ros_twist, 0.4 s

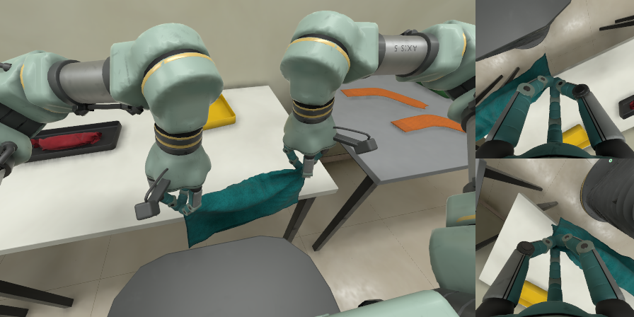R 349 -214 181, 3 -21 -98, -15 97 -21, 0, tips 0 -4 146, 7 3 146, -9 6 148. L 308 55 180, -3 20 -98, -14 97 21, 0, tips 0 3 148, 7 -4 148, -7 -4 149. Base. Head -11 46. Camera 104 -16 499, 68 -13 -72, -19 -98 0

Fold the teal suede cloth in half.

right_twist: {linear: {x: 0.000, y: 0.000, z: 0.000}, angular: {x: 0.00, y: 0.00, z: 0.00}}
right_gripper: {position: 0.029}
right_thumb: {thumb_x: 0.000, thumb_y: 0.000, thumb_z: 0.000}
right_index: {index_x: 0.000, index_y: 0.000, index_z: 0.000}
right_middle: {middle_x: 0.000, middle_y: 0.000, middle_z: 0.000}
left_twist: {linear: {x: 0.000, y: 0.000, z: 0.000}, angular: {x: 0.00, y: 0.00, z: 0.00}}
left_gripper: {position: 0.038}
left_thumb: {thumb_x: 0.000, thumb_y: 0.000, thumb_z: 0.000}
left_index: {index_x: 0.000, index_y: 0.000, index_z: 0.000}
left_middle: {middle_x: 0.000, middle_y: 0.000, middle_z: 0.000}
cmd_vel: {linear: {x: 0.000, y: 0.000}, angular: {z: 0.000}}
head: {pan: 0.00, tilt: 0.00}
